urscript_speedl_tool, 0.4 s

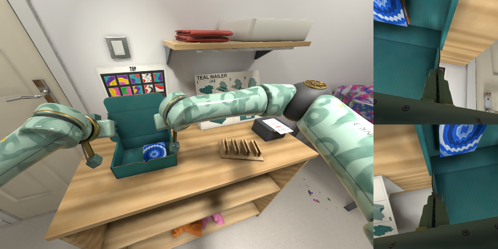R -68 285 397, -24 67 70, -94 1 -34, 2. L -278 283 342, -15 66 73, -98 -1 -20, 2. Base. Head -15 36. Camera 446, 0 59 81, 100 0 0

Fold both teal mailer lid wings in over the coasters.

speedl(in_tool([0.067, 0.011, -0.001, 0.11, -0.61, 0.14]), a=5) # right
rq_move(255) # right
speedl(in_tool([0.066, -0.010, -0.002, -0.10, -0.60, -0.13]), a=5) # left
rq_move(255) # left
set_base([0.000, 0.000, 0.000])
set_head([0.00, 0.00])
